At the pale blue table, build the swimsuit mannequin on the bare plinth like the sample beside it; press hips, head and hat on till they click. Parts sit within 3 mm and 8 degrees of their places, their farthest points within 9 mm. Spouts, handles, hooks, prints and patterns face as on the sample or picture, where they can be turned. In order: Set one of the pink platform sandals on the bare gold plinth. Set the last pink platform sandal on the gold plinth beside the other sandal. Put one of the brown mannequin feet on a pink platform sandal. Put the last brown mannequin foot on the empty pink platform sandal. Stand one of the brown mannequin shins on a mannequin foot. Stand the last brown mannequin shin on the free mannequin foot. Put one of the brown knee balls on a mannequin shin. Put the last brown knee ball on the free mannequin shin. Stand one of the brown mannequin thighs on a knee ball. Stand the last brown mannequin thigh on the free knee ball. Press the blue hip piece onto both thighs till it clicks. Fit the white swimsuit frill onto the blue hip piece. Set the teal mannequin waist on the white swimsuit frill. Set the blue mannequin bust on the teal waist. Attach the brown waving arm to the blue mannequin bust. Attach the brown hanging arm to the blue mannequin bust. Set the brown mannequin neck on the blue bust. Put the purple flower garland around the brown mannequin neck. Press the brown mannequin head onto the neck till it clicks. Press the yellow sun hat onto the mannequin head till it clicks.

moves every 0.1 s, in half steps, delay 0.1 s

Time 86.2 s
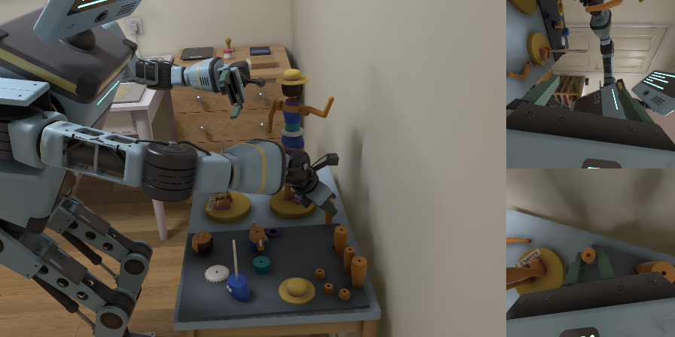C529 R543669493549582529551500414024e457600433 L476625583484507402479402497110e410626655

R448420502499520504500
R420434505499532506500
R404448505499540506500e488444474
R400456506499542504500e489452482
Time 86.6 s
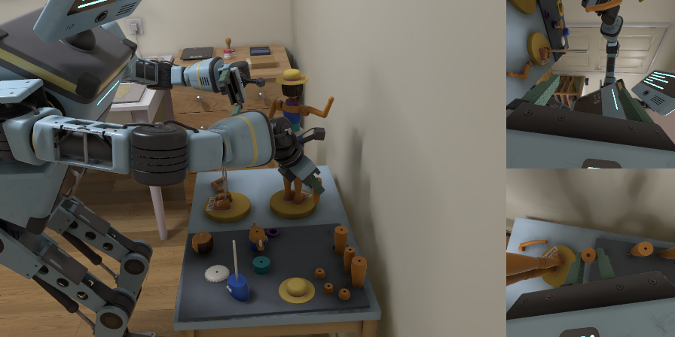C529 R535653493550583523542500409024e455588425 L476625583484507402479402497110e410626655

R398460508498542502500e493458493
R398458508498542502500
R399454514498542502500
R400452520498540500500
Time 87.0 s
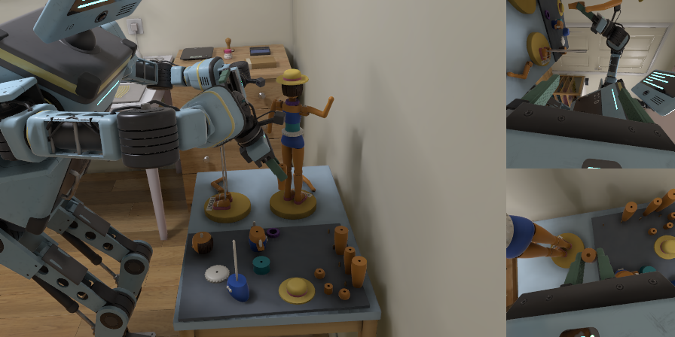C529 R510642495553584505508500400024e453578423 L476625583484507402479402497110e410626655

R405448525498538498500e511460541
R410446531500536498500e511452555
R418440542500532498500
R426436554498528498500
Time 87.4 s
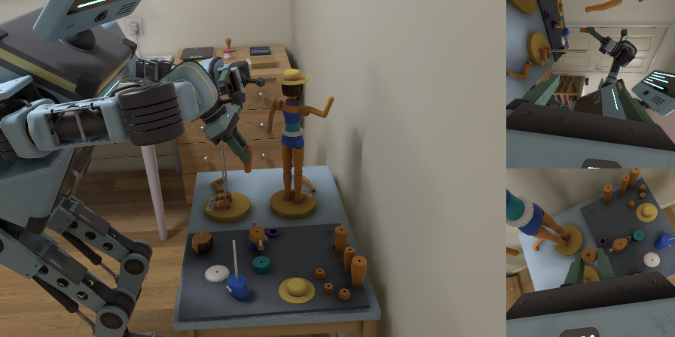C529 R490630500554584489479500402024e455569430 L476625583484507402479402497110e410626655

R446432567498520498500
R466438578500512498500
R479464582e502476591
R484498577500502500500e503492583
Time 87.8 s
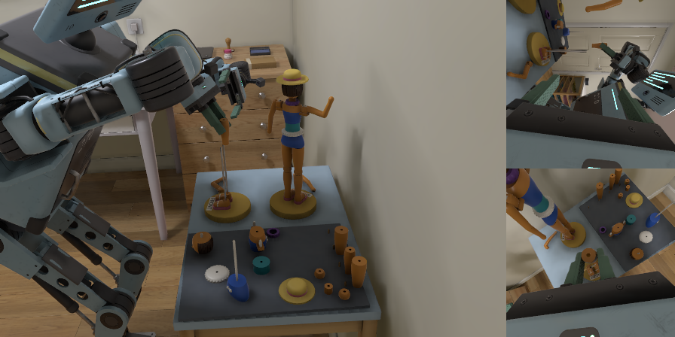C529 R478616513553582480464500407024e457561448 L476625583484507402479402497110e410626655

R491524548
R497536519
R501526504
hold
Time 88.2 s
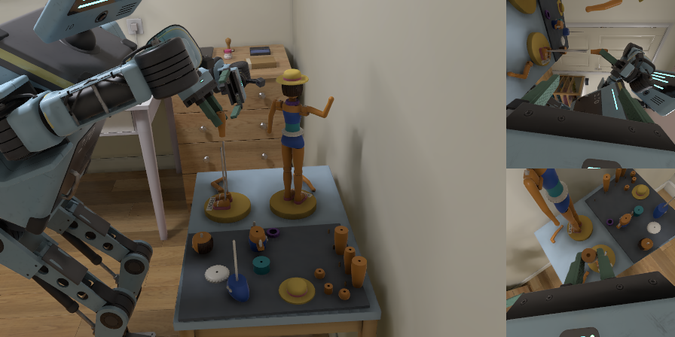C529 R476619524553582479463500407024e458562460 L476625583484507402479402497110e410626655

hold
hold
hold
R500506498
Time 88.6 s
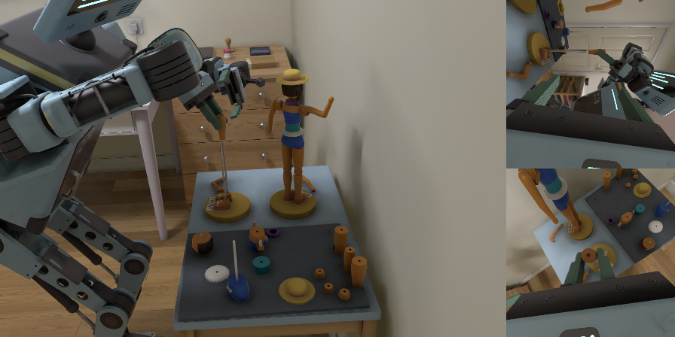C529 R476621524553582480464500407024e458562461 L476625583484507402479402497110e410626655

R500512500
R500514500
R500516500
R500526500
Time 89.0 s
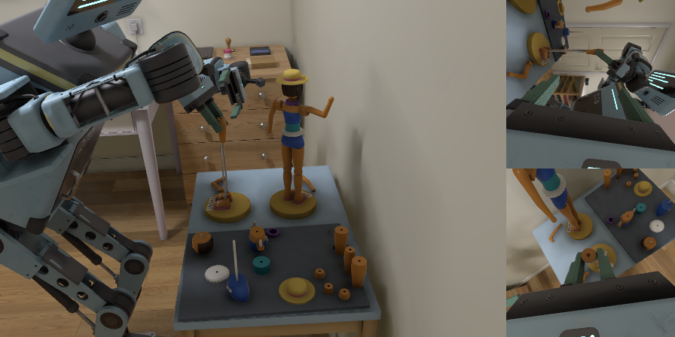C529 R476623524553582480464500407024e458564461 L476625583484507402479402497110e410626655

R500540500
R500556500
R500568500e508530509
R500572500
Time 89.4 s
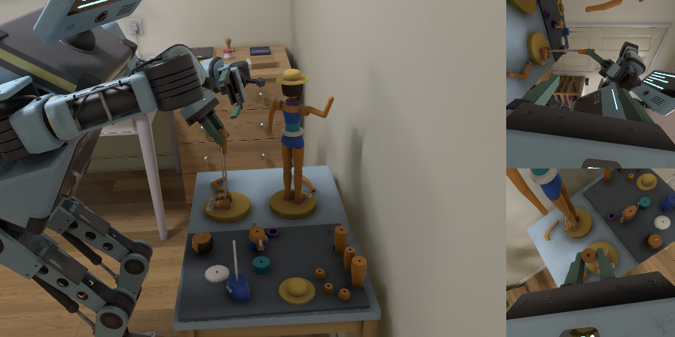C529 R476633524553582479464500407024e460569462 L476625583484507402479402497110e410626655

R500572500
R500572500
R500572500
R500570500e504540512
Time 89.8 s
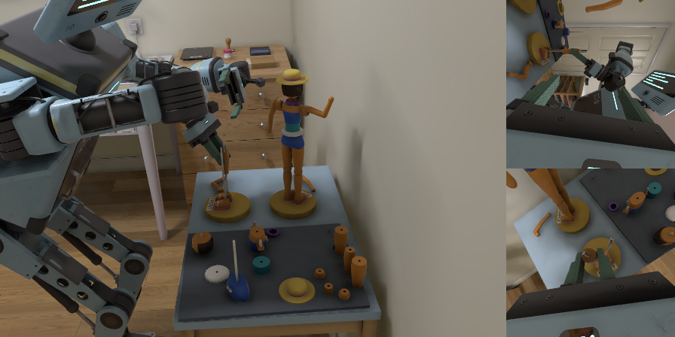C529 R476649524553582479464500407024e461577464 L476625583484507402479402497110e410626655

R498566500e502534512
R498550500e501526508
R500534500
R500524500
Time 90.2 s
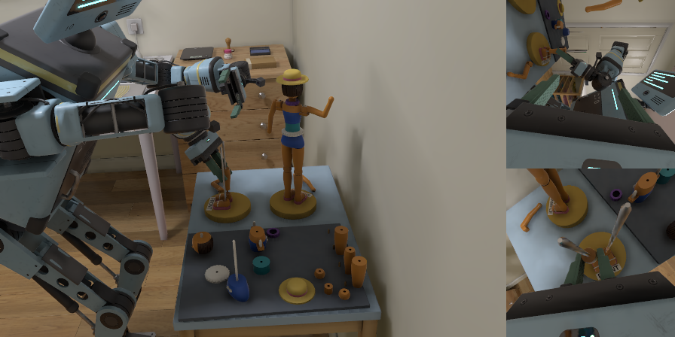C529 R476662524553582479464500407024e462585467 L476625583484507402478402497110e410626655

R500514500
R500508500
hold
hold
R500502500500500502507
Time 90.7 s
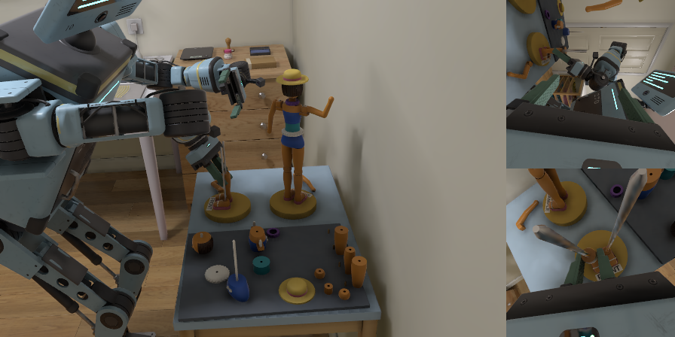C529 R476664524553582479464500407024e462587467 L476625582484507402479402497110e410626655

hold
hold
hold
R492494503
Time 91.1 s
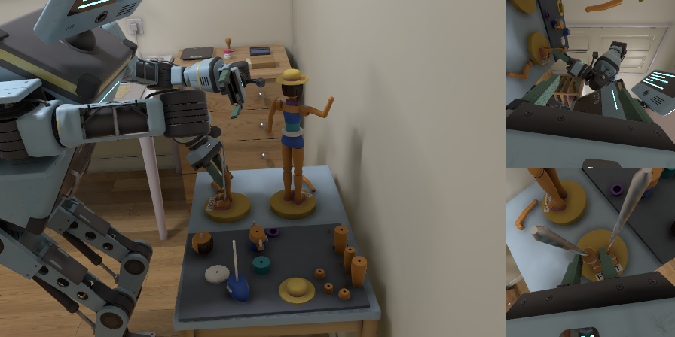C529 R476664524553583480464500407031e462587467 L476625583484507402479402497110e410626655

R477482510
R466470514
R460462515
R467446511e496464513
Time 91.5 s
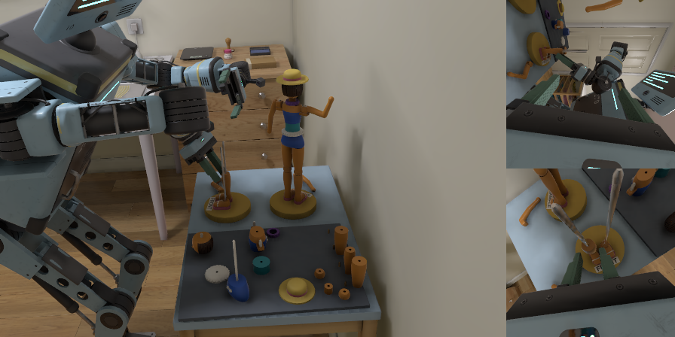C529 R470660526552583480464500407031e462586469 L476625583484507402479402497110e410626655

R481420507
R492402499500502500500
R502396486500504500500e492436475
R509396470500508500500e484414466
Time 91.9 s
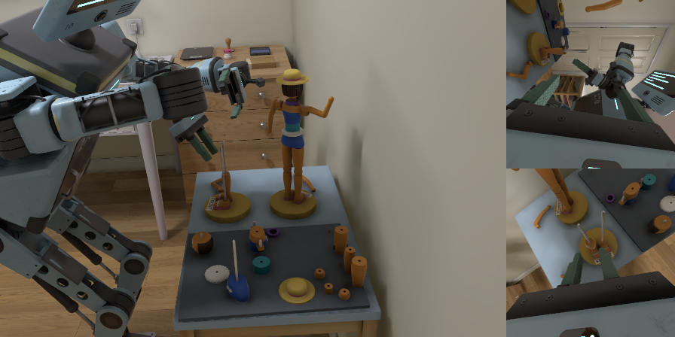C529 R466645527553583480463500407031e461577469 L476625583484507402479402497110e410625655

R513402453500512500500e480416453
R518422432500516502500e483442432
R526452411500520502500e486468415
R532480398500522500500e478464414
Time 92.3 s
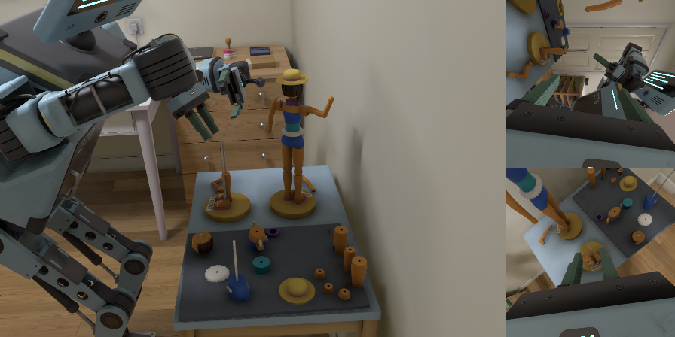C529 R470623515550583475454501411031e458561458 L475625583484507402479402497110e410626655

R538502395498524500500e479476416
R545514400498522500500e483500420
R556522406500518500500e486518425
R567526412500516500500e487522433
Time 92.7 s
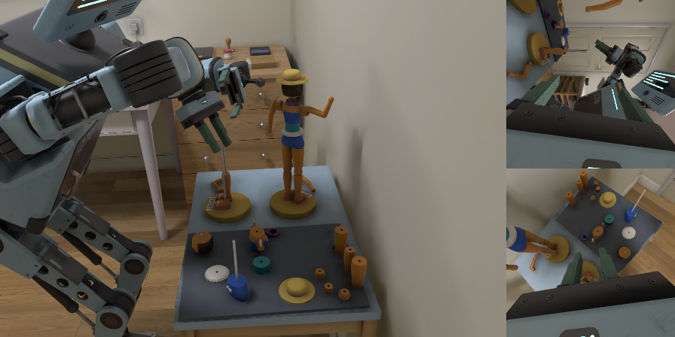C529 R479624493545583467440500420031e454557439 L476625583484507402479402497110e410626655

R574528419498512500500
R579530427498510498500
R583532434500508498500
R586530440
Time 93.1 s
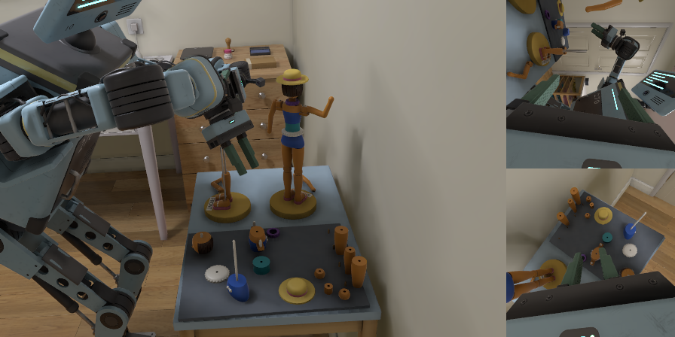C529 R495630476542583462433500426031e451563426 L476625583484507402479402497110e410626655

R590532441500504500500
R593532447
R593534451500502498500
R594534453
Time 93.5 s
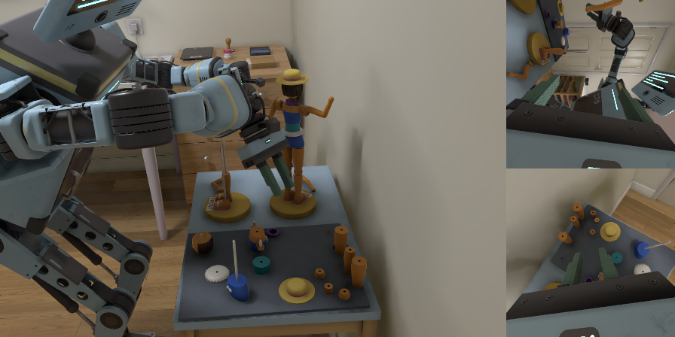C529 R515637463540583461431500428031e452570423 L476625582484507402479402497110e410626655

R594536455e515530520
R591540459
R585544464
R578554467
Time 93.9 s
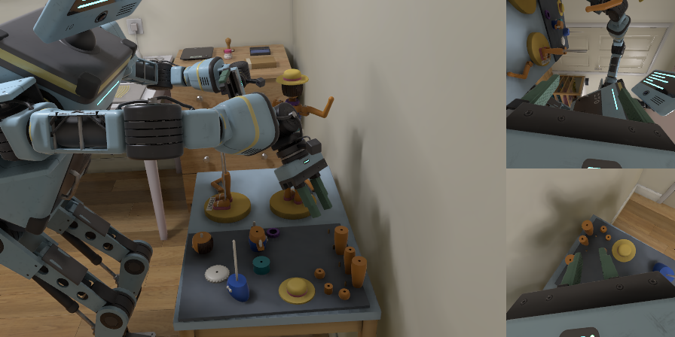C529 R535646453540583461431500428031e455578426 L476625583484507402479402497110e410626655

R567562473
R548562482500500498500
R527554494
R511536502
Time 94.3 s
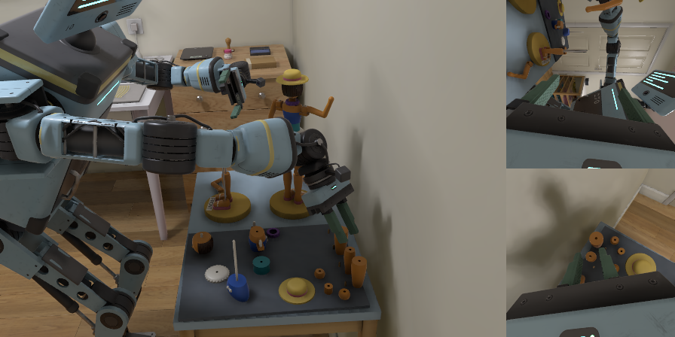C529 R547658447540582460430499428031e459590435 L476625582484507402479402497110e410626655

R503516504e501504508
hold
hold
hold
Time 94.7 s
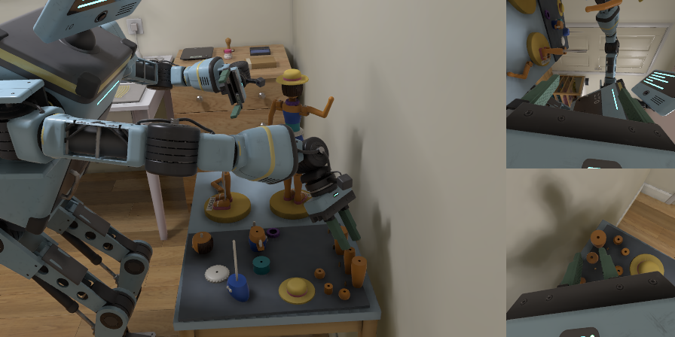C529 R548662447541582460431500428031e459592437 L476625583484507402478402497110e410626655

hold
R500516500500500500506
R500532502
R500544502
R500546502
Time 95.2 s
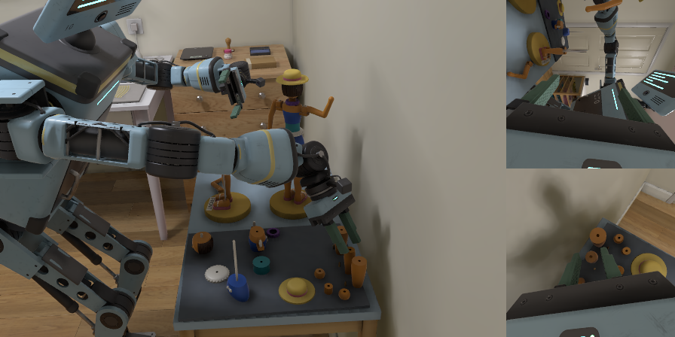C529 R548665447541582460431500428037e460595438 L476625583484507402479402497110e410626655

R500538500
R500524500
hold
hold
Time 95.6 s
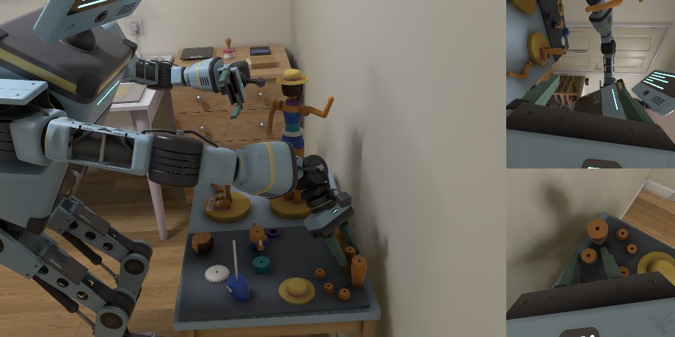C529 R548673447541582460431500428037e460600440 L476625583484507402479402497110e410626655

R500500500
hold
R500500500500500500485
hold
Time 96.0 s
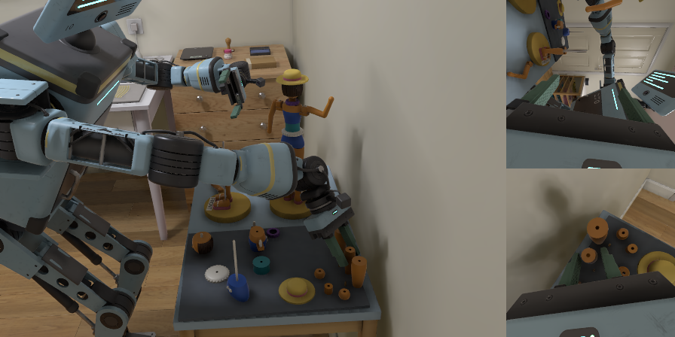C529 R548673447541582460431500428037e460600440 L476625583484507402479402497110e410626655

hold
hold
R500496500
R500478500
R496456503500498502500
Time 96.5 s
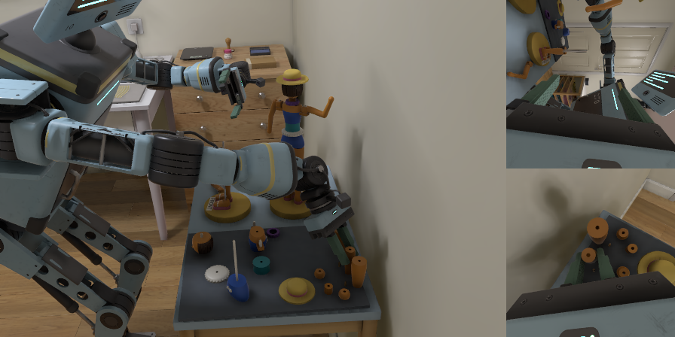C529 R548673448541582460431500428024e460600440 L476625583484507402479402497110e410626655

R486436512501490504500e497446470
R468426525501482508500
R444434543504470512500
R426448558504458514500
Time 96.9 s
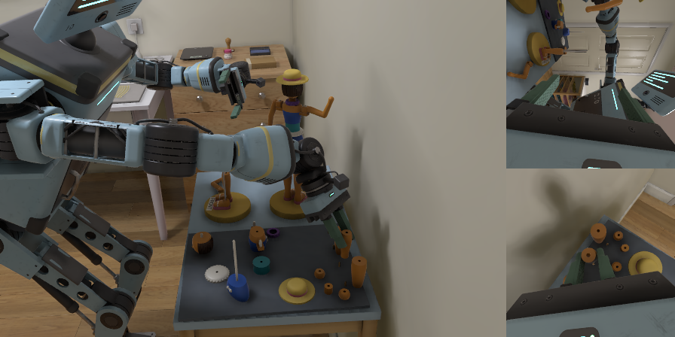C529 R544661450541584464436498423024e459590434 L476625583484507402479402497110e410626655

R419456566504452514500
R418456570506450511500e474454453
R418456572506448509500
R418456572505448507500
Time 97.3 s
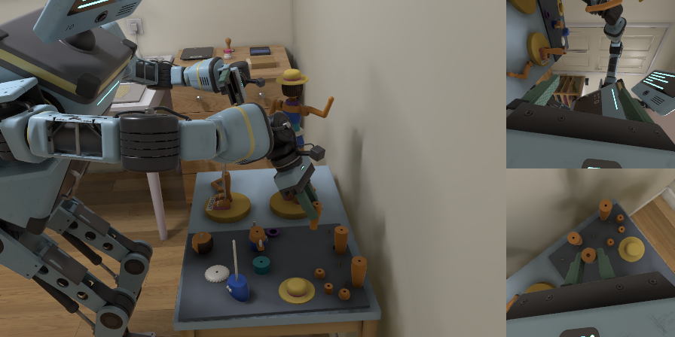C529 R530651462543588478461497408024e453579421 L476625582484507402479402497110e410626655

R420456571505448505500
R421454573505448505500
R421452575505446503500e483472484
R423452577506446501500e486472490
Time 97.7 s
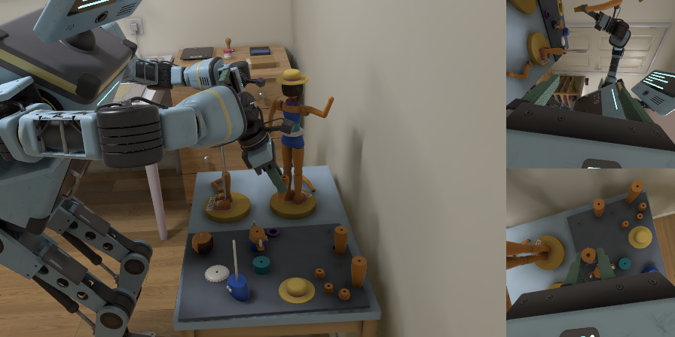C529 R510640479543590501503499400024e448574414 L476625582484507402479402497110e410626655

R423452577506446499500e489478492
R423452577505446495500e491482493
R426450579507446493500e494480501
R428450580507446491500
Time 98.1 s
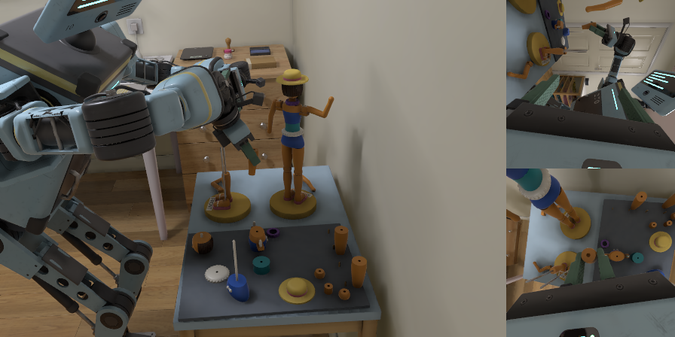C529 R494630495540589521542502409024e445568413 L476625583484507402479402497110e410626655

R431454578508448489500
R437464573508452489500
R452486554507464491500
R469506535505478493500
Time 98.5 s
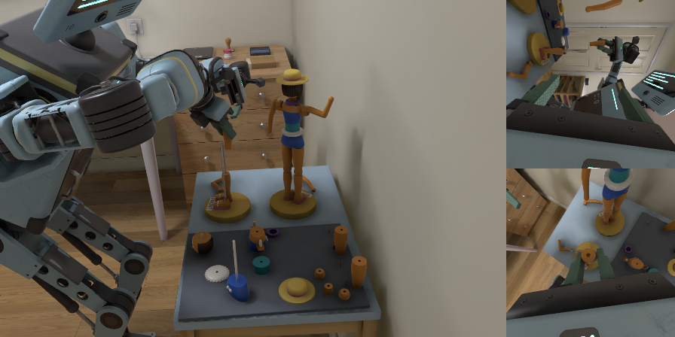C529 R479620512535584541574502432024e446565414 L476625583484507402479402497110e410626655

R486510516501488496500
R495504505
hold
hold
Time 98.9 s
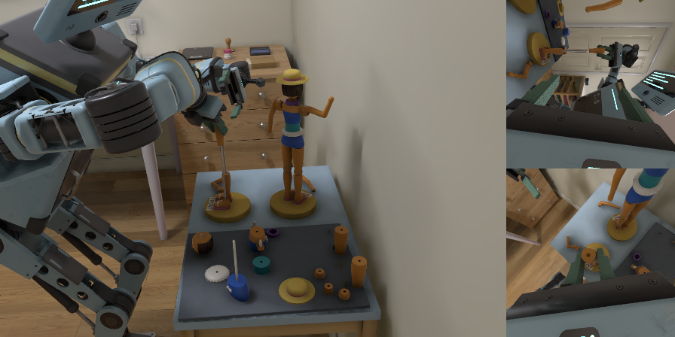C529 R474621517533582546581500441024e447567416 L476625583484507402479402497110e410626655

hold
R502504500502500500500
R500510500
R500514498
R500514498
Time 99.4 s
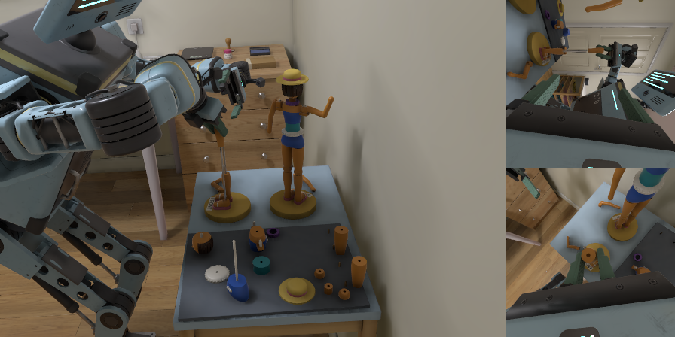C529 R474622517534582546581500441024e447568415 L476625583484507402479402497110e410626655

R500516500e502504500
R500524500e502504502
R498540500
R500554500
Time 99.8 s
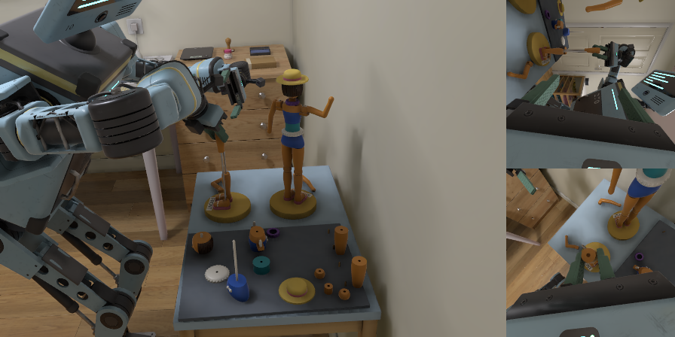C529 R474627517534582546581500441024e448569415 L476625583484507402479402497110e410626655

R500562500
R500566500
R500568500
R500566500e509542503
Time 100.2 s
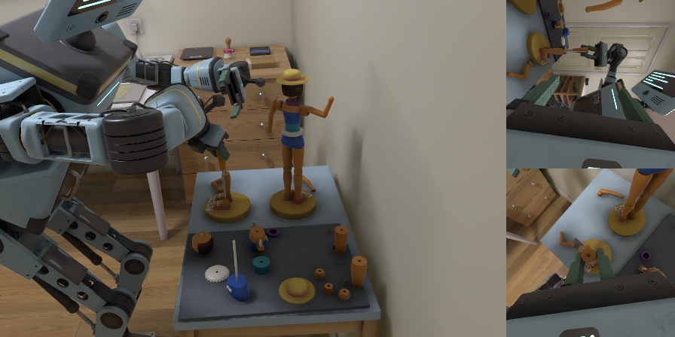C529 R474640517533582546581500441024e450577416 L476625583484507402479402497110e410626655

R500566500e507540505 Le502498500
R500566500e505544505
R500562500e503544504
R498560498e503540504
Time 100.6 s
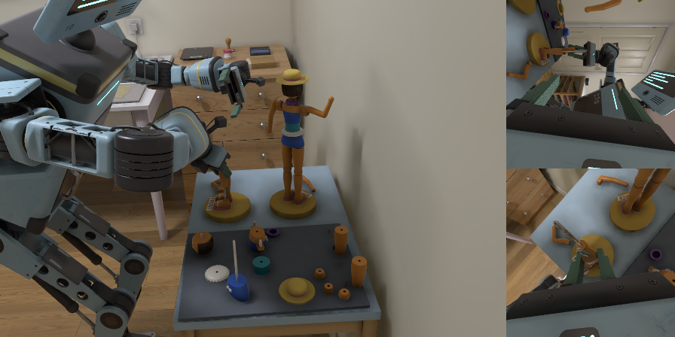C529 R474655517533582546581500441024e451587417 L476625583484507402478402497110e410625655

R500540500e501530504
R500526500e500520502
R500516500e500512502
R498516500e500512500
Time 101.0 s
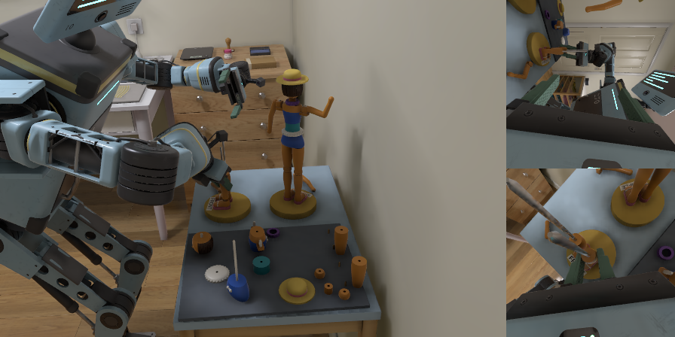C529 R474663517533582546581500441024e452594418 L476625583484507402479402497110e410625655

R500508500e500504500
hold
hold
R500502498500500500507
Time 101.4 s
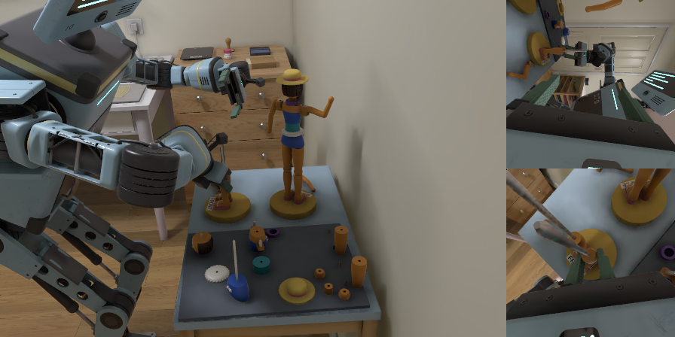C529 R474664517534582547581500441024e452595418 L476625583484507402478402497110e410625655

hold
R500502500
hold
R497490496
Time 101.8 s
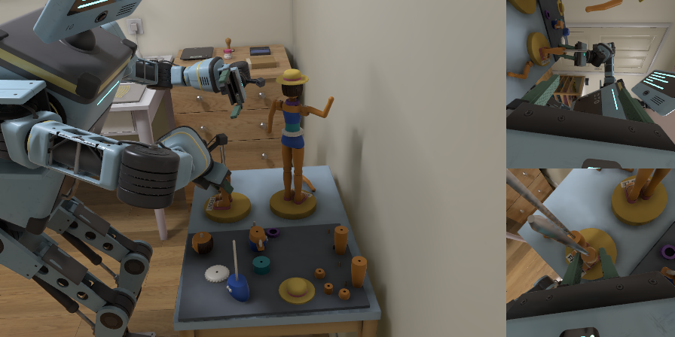C529 R474665517534582547581500441031e452595418 L476625583484507402479402497110e410625655

R492474487
R488462476500502500500
R487456468
R507464454500506502500e473464458
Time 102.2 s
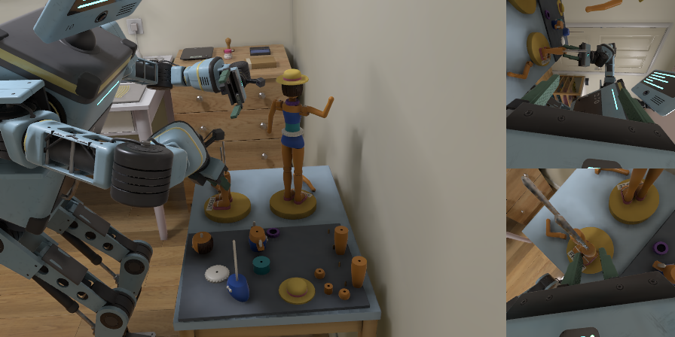C529 R472659513534582546580500440031e450592415 L476625583484507402479402497110e410625655

R540482435498510502500e469466458
R567500423496516503500
R578508417497520505500
R580512416499522504500
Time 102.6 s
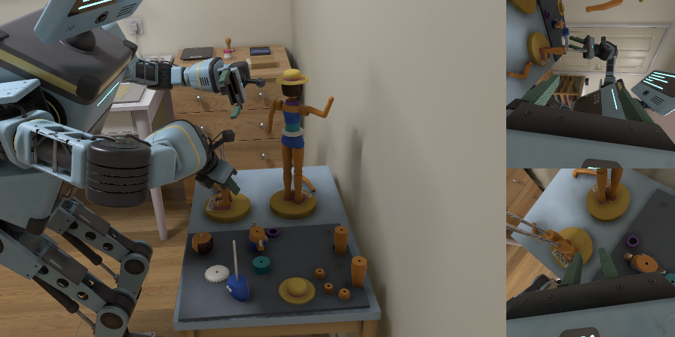C529 R480655501536583543576501435031e444586406 L476625583484507402479402497110e410626655

R580514416498526502500
R579516414496530503500e485496484
R580518416496532503500e493500493
R580518416498534500500e498506498
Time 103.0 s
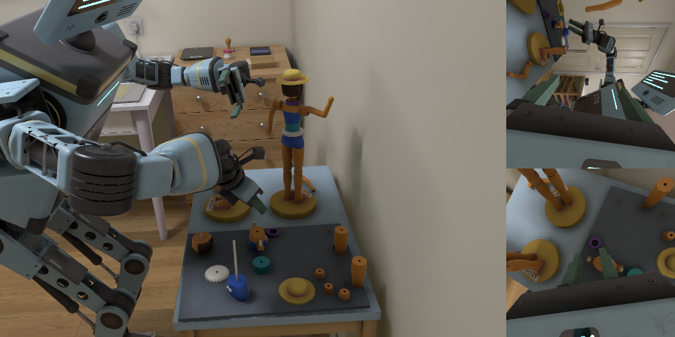C529 R499659480542585533560501420031e439586401 L476625583484507402478402497110e410626655

R578522415498538500500e500510500
R578524415498542500500e507514507
R580524416498546498500e512518512
R576530419499546496500e517522518
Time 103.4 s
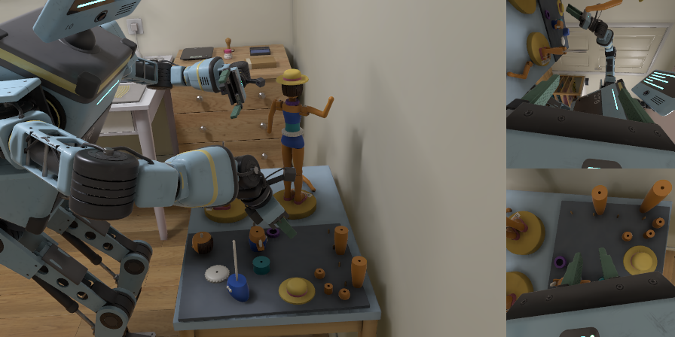C529 R517664462549585518534501406031e439588401 L476625582484507402479402497110e410625655

R569536424499544496500
R553538439499536496500
R534538462499522496500
R518528483501510496500
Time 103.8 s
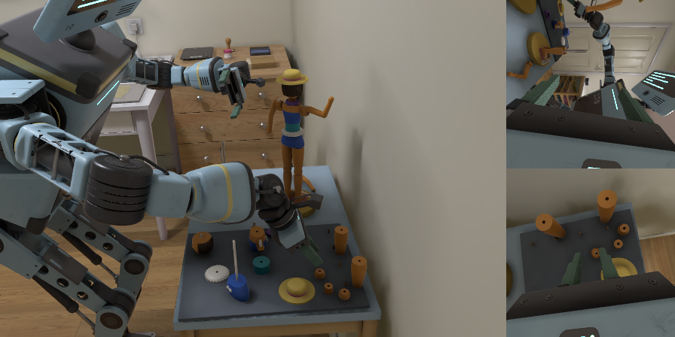C529 R530672447554584502505500400031e442593405 L476625582484507402479402497110e410625655

hold
R500502500500502498500
hold
hold
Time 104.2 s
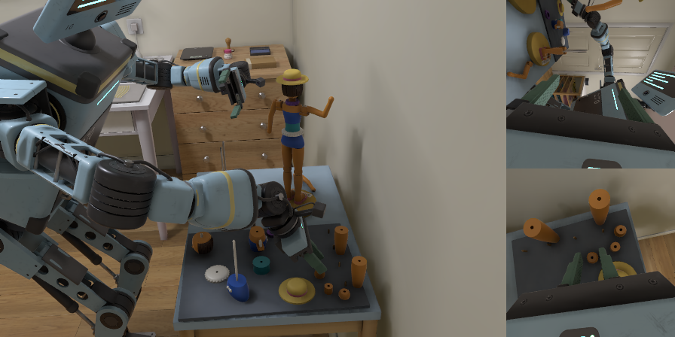C529 R531674446556583501502500400031e443596406 L476625583484507402479402497110e410625655

R500500500
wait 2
R502518500500500502505
R502534500
R500536500
